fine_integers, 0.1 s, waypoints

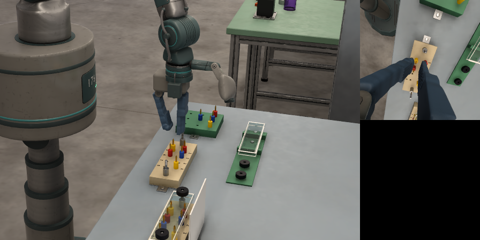R 459 -282 89, 2 -2 -100, 99 -15 2, 15. Camera 601 -1638 752, -9 90 -43, 99 11 3
45919,-28219,8862,23608,20391,39,1549

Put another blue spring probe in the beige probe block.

47864,-20715,9067,23605,20405,233,1550
